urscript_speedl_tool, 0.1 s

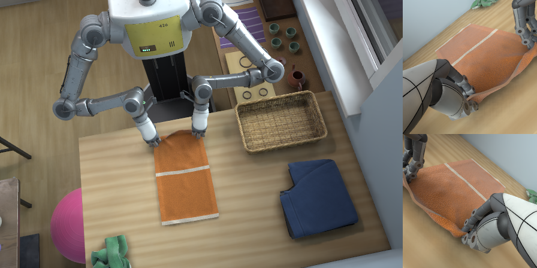R -265 1511 597, 7 100 3, 40 0 -92, 0, tips 17 44 134, 26 60 136, 7 59 135, -11 53 131. L -80 1511 634, -8 100 0, 3 0 100, 0, tips 17 -43 134, 25 -59 135, 6 -59 135, -11 -54 131. Base. Camera 1534, -3 92 38, 100 4 0

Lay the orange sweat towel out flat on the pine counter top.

speedl(in_tool([-0.001, -0.013, 0.001, 0.00, 0.00, 0.00]), a=5) # right
rq_move(255) # right
set_thumb([-0.005, -0.040, 0.015]) # right
set_index([0.005, 0.026, 0.010]) # right
set_middle([-0.002, 0.015, 0.006]) # right
set_ring([0.000, 0.021, 0.000]) # right
speedl(in_tool([0.001, 0.011, -0.001, 0.00, 0.00, 0.00]), a=5) # left
rq_move(255) # left
set_thumb([-0.006, 0.049, 0.018]) # left
set_index([0.003, -0.024, 0.006]) # left
set_middle([0.001, -0.009, 0.003]) # left
set_ring([0.000, -0.016, 0.000]) # left
set_base([0.000, 0.000, 0.00])
